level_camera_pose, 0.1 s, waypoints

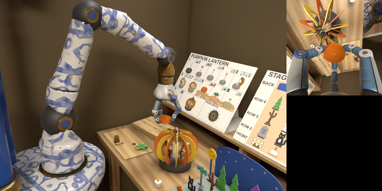R 89 424 947, 0 100 0, -97 0 25, 52, tips 0 -33 146, 30 17 146, -30 18 146. Base. Camera 616, 0 33 95, 100 -1 0
R522606487500600500403500525052t500500500i500500500m500500500 B500500500

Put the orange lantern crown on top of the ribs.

R533605477500600500405500533037t500527488i466481482m533480482
